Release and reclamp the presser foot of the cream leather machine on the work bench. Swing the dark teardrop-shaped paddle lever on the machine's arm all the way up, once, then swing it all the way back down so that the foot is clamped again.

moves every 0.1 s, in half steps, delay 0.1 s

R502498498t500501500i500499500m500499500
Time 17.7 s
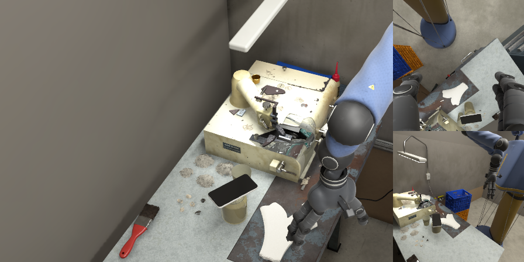C543 R557804472501600500404501473152t500408677i515590678m485590678e627684546

R503500510500502502500t500509500i500491500m500491500e515488507
R505502531501504506500t500512500i500488500m500488500e532482519
R511504553503506512500t500511499i500489499m500489499e551492537
R513504572503510516500t500508499i500490499m500490499e569504553
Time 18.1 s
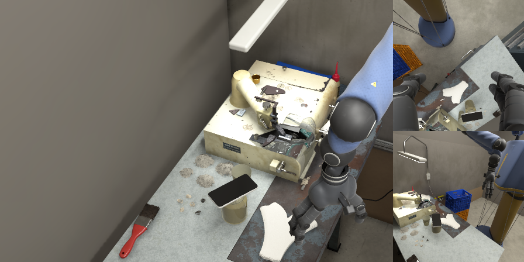C543 R557804477498600501403498475139t500418677i515580679m485580679e629681548

R516506590502512518500t500507500i500489500m500489500e585510562
R517508600502512518500t500506500i500488500m500488500e594518567
R519510604502512520500t500506500i500488500m500488500e602522568
R518510606502512520500t500507500i500488500m500488500e607526564
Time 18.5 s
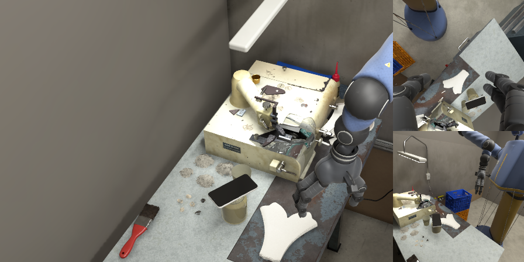C543 R560806497485599503403486483117t500427677i515567678m485567678e646683560

R518510606504512520500t500508500i500488500m500488500e605526556
R516510606504512520500t500508500i500488500m500488500
R514510606504512520500t500509500i500488500m500488500
R514510606502512518500t500509500i500488500m500488500e606540544
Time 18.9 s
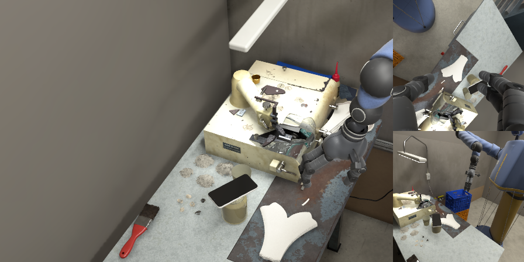C543 R563809517472596506404473490097t500435677i515554678m485554678e668689572

R515512604502512518500t500510500i500489500m500489500e607540538
R514512606504512520500t500510500i500495500m500495500e604544532
R513512604504512520500t500510500i500496500m500496500e600552527
R512510608504512520500t500511500e602554523
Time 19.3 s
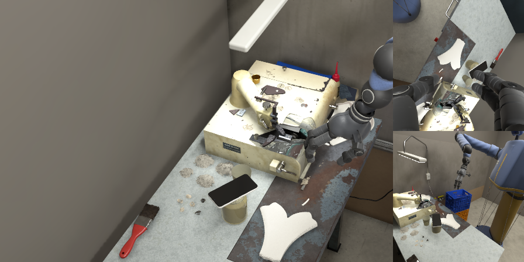C543 R567812543458590511409458499071t500448677i515542678m485542678e690697580

R512512606504512518500t500502500i500497500m500497500e597556519
R512512606504512520500t500510499i500490499m500490499e595558515
R510514605502512520500t500501500i500499500m500499500e591558510
R508514605504514520500t500510499i500495499m500495499e584562508
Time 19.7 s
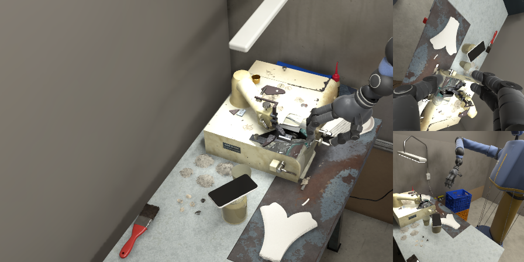C543 R569815567447583517416446505056t500457676i515536678m485536678e710707583

R509514603504514520500t500501500i500504500m500504500e582566504
R506514605504512522500e574566501
R506516605504512522500e568568498
R504514605504514522500e561568496
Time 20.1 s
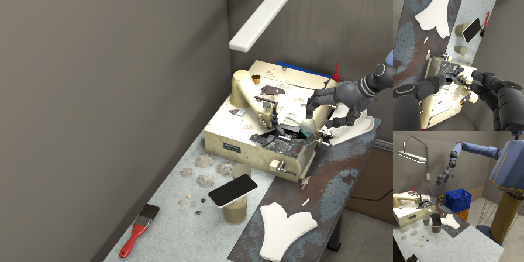C543 R571818590438574524426434512056t500460676i515538678m485538678e726719584

R501516602504514524500e551568497
R498518604504514526500e545568494
R494520604504516526500e531576493
R492520604506518527500e523576494
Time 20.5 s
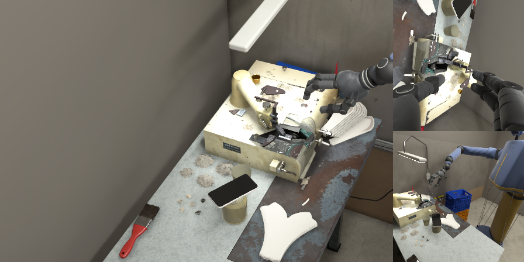C543 R572822613429563532439422517057t500459676i515539678m485539678e737732583

R489520595506516527500e513576493
R486520583506514527500e505576492
R484512565504512524500e495564493
R484514545504510518500e490552495
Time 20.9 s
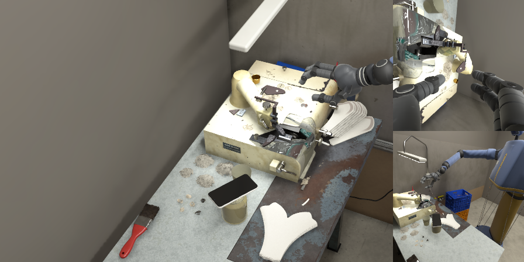C543 R570827634423549542456413521057t500459676i515539678m485539678e739746582

R485504527503508512500
hold
hold
hold
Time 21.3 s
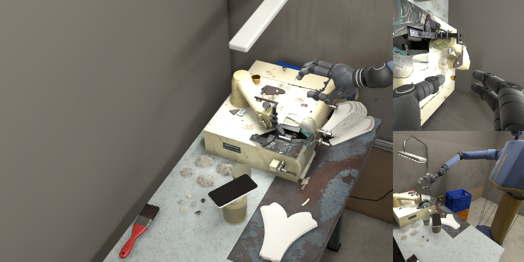C543 R568828639422543546463410522057t500459676i515539678m485539678e738753581

hold
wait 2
R495496493
R495496493
hold
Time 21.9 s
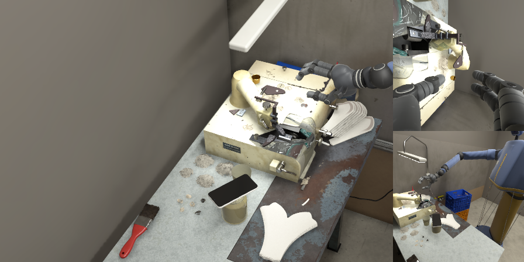C543 R568828639422543546463410522057t500459676i515539678m485539678e738753581

hold
R492508499502500502500t500505500i500496500m500496500
R486518501
R480526504502500504500i500496500m500496500
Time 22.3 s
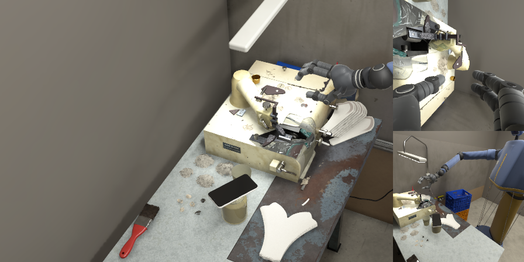C543 R567828639422542546464409521056t500460676i515538678m485538678e737754581

R477528508504500504500t500505500i500496500m500496500
R475532506504500504500t500505500i500496500m500496500e472532497
R475528506504500504500i500496500m500496500e468528499
R473522510503500506500t500504500i500496500m500496500
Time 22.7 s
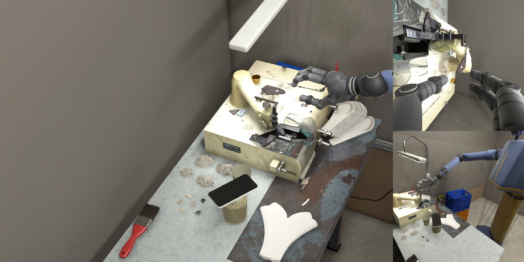C543 R562835640421539546466408520044t500467676i515533678m485533678e732760581

R469522509503500506500t500504500i500496500m500496500
R469520511503500506500t500504500i500496500m500496500
R467514513505500507500t500504500i500496500m500496500
R464510515505500509500t500504500i500496500m500496500
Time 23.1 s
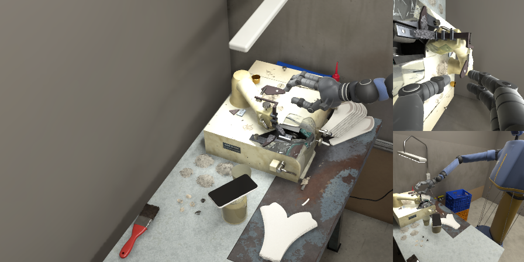C543 R556840643419535547470406518035t500471676i515529678m485529678e726766581

R466506517505500509500t500504500i500496500m500496500e458524496
R469502513505500507500t500504500i500496500m500496500e462520497
R473500512504500504500t500504500i500496500m500496500e468520495
R479500506502500504500t500504500i500496500m500496500e474518496
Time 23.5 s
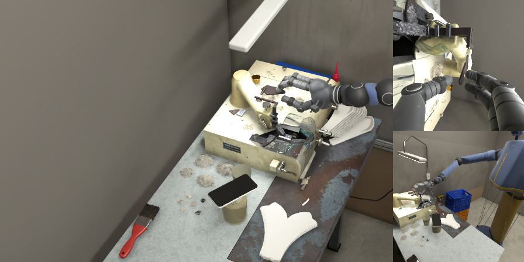C543 R549842647417528548475404514026t500476676i515524678m485524678e718771580

R488496505502500504500t500504500i500496500m500496500
R494498501502500502500t500504500i500496500m500496500
Rt500504500i500496500m500496500
Rt500504500i500500501m500496500
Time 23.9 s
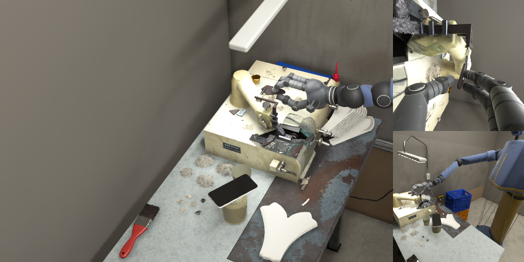C543 R546843649416526548478403513016t500481676i515520678m485520678e715773579

Rt500504500i500501500m500500501
Rt500504500m500501500
Rt500504500i500501500
Rt500504500
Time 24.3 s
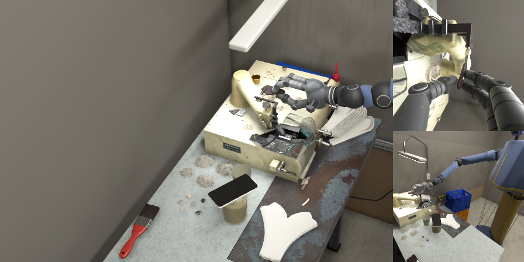C543 R546843649416526548478403513011t500486676i515520678m485519678e715773579

R498496496t500504500
Rt500499500i500499500
R498490498499500494500t500505497i500494498m500494498
R496482498493500487500t500514493i500487496m500487496
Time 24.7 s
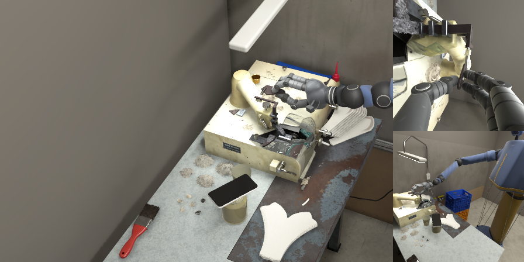C543 R546843649416526548477404513008t500489676i515520678m485519678e715773579

R494474499488500479500t500522489i500481493m500481493
R492468499484500472500t500520489
R488464501483500468500m500484494e460418518
R484466503481498466500t500519490i500484494e446414515
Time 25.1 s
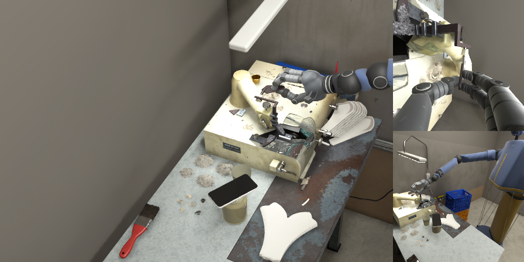C543 R546838649422543545463410522000t500494674i515515677m485515677e713763582

R482466504481498466500i500484493m500484493e435420510
R479470506481500466500t500518491e419426505
R477472508483500468500
R475476506485500470500
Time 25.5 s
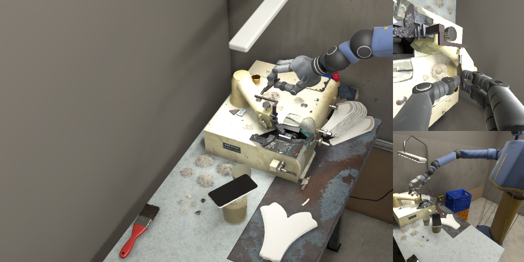C543 R543833651434565538444424532000t500495674i515516677m485515677e702746584

R480482504486500477500
R482484504490500483500
R484486505495500489500
hold
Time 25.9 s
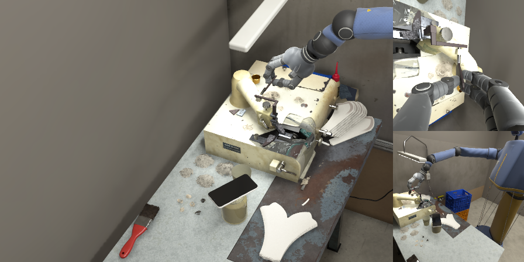C543 R542831652445577531433437539000t500492675i515513676m485513676e688737583

R484492501
hold
R486492501
R490496499503500506500
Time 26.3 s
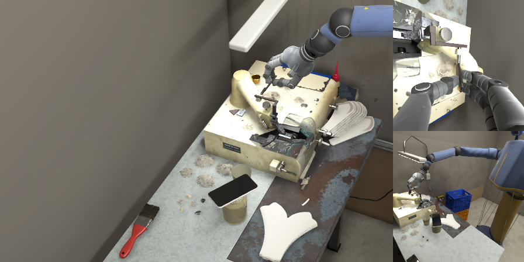C543 R542831652446578531432438539000t500492675i515513676m485513676e685736583

R496500496509500515500
R505508492516498526500
R511518487519498532500e586566506
R515526485519500536500e586574500
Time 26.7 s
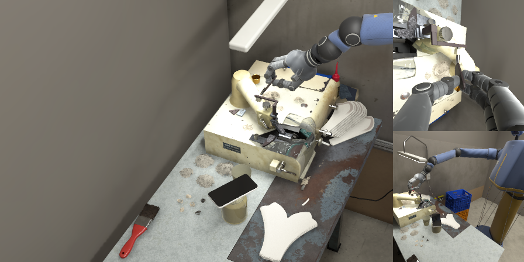C543 R542832651437569536440428534000t500494674i515515677m485514677e694741584

R516532483519500536500i500483493m500483493e579586493
R511536485521498536500e561598488
R509536489521498536500
R505536492519500534500
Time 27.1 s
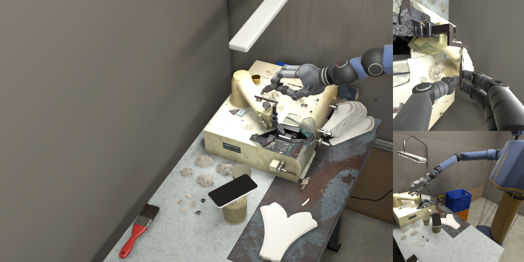C543 R546837649423546544460411523000t500493675i515515676m485514677e710756584

R503534494519500532500
R501528494516500526500
R498522496512500519500
R498514496507500511500
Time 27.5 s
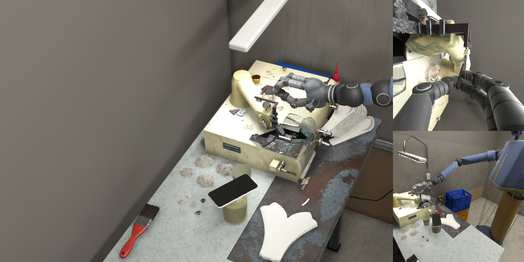C543 R546842649416525548479403513000t500492675i515515676m485514676e715773579

R498512496504500504500
hold
hold
R500508496t500513493i500489496m500489496
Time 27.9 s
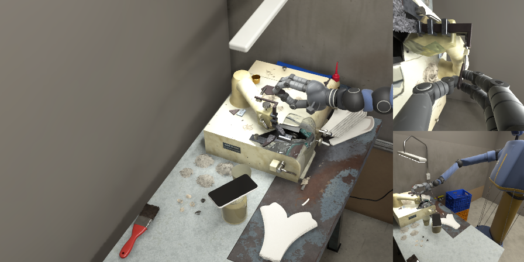C543 R546842649415520549483402510000t500493675i515515676m485514677e715778578

R503508494t500503498i500497499m500497499
R505506494t500499500i500501500m500501500
R507504493t500497500i500502500m500502500
R511502489t500496500i500502499m500502499e508494501
R520498484t500492500i500503499m500503499
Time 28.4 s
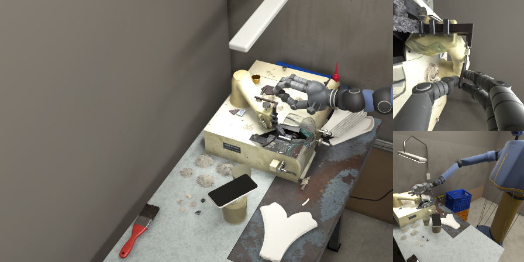C543 R547843649415520548483402511004t500492675i515519677m485518678e716778578

R536496475t500481501i500513500m500513500
R553492469t500482501i500515501m500516500
R568482460t500486501i500510501m500510501e573488497
R577472453i500501501m500501501e585480496
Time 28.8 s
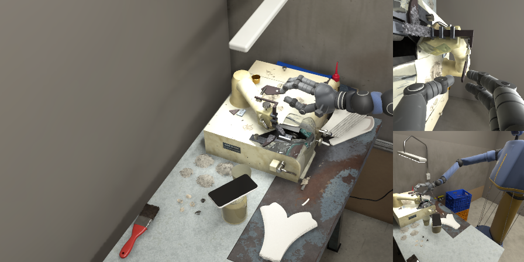C543 R554843644415521549482402511031t500476676i515529677m485529677e724776578

R577466453i500496501m500496501e585478494
R568466458e575476493
R549470468
R530478479
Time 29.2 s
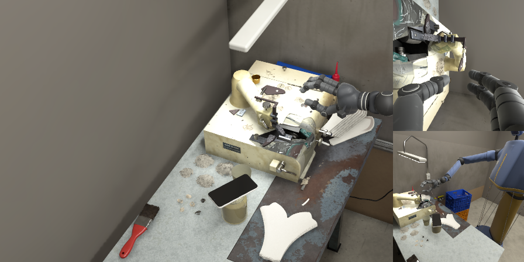C543 R570836635415521549482402511038t500470676i515530678m485530678e742771577

R513488489
hold
hold
hold
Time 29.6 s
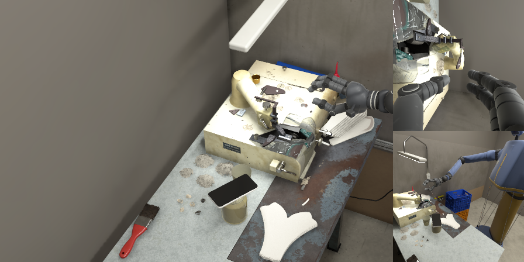C543 R575834632415521549482402511037t500470676i515529678m485529678e747769576

hold
R500498496
hold
R500496498
